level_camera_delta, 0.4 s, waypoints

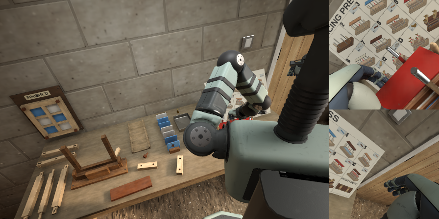R 594 453 745, 0 100 1, 23 -1 97, 81, tips 13 -10 103, 18 89 104, 3 90 105, -11 90 102. L 321 662 687, 3 100 3, 28 2 -96, 52, tips 12 -6 105, 20 -70 105, 5 -70 105, -8 -35 51. Base. Camera 779, -7 61 79, 99 12 0

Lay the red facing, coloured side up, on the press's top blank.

R500499499500500500500 L500501500500500500499t500500500i500500500m500500500r500500500
